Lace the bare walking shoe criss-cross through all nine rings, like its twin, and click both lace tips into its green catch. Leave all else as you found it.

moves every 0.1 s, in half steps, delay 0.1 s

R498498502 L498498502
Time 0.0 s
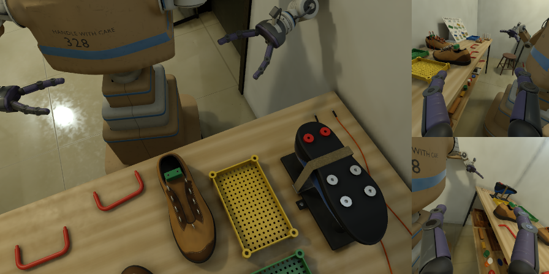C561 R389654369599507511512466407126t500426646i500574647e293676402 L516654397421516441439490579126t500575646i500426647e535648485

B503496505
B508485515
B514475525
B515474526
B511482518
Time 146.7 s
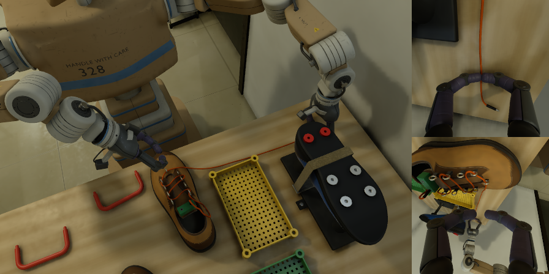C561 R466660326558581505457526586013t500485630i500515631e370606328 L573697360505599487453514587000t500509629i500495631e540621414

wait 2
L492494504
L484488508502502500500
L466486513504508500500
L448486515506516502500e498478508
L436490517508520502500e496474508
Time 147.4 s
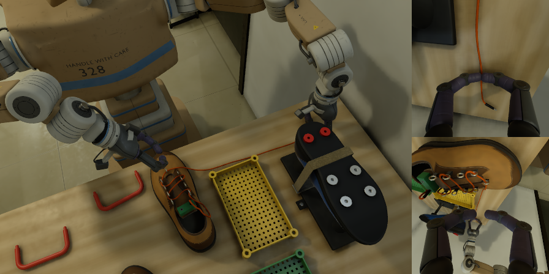C561 R466660326558581505457525586013t500485630i500515631e369606328 L569696361505599489456512589000t500509630i500495632e541619417

L432492517510520502500e494478504
L430494517510522502500e494482500
L432494517510520504500e490480494
L430494517510520504500
L436494517510520504500
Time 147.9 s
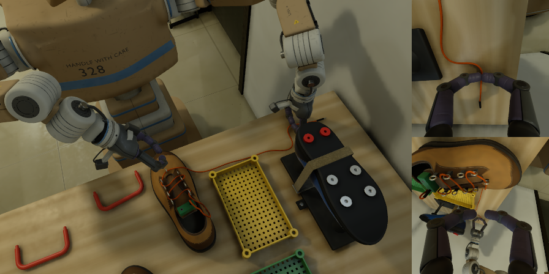C561 R466660326558581505457525586013t500485630i500515631e369606328 L552695365502600496473504596000t500509630i500495632e540613419

L456496513e492492490
Le492492490
L496496502
L498496500500500500500
hold
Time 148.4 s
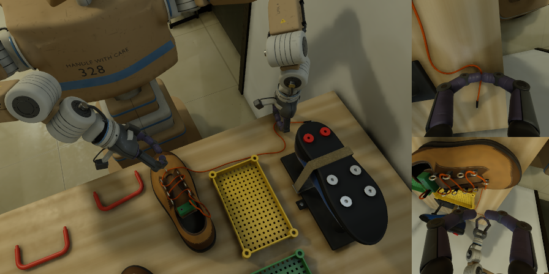C561 R466660326558581505457526586013t500485630i500515631e369606328 L545694366500600500480500598000t500509630i500495632e539611419

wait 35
Lt500497498i500507495
Lt500501499i500500497
Lt500505500i500493498
Lt500506500i500490499
Lt500505501
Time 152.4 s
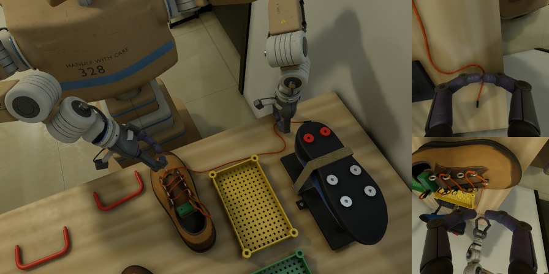C561 R466660326558581505457526586013t500485630i500515631e369606328 L545694366500600500480500598006t500513630i500490630e539611419

hold
hold
hold
L502492502
L512482502
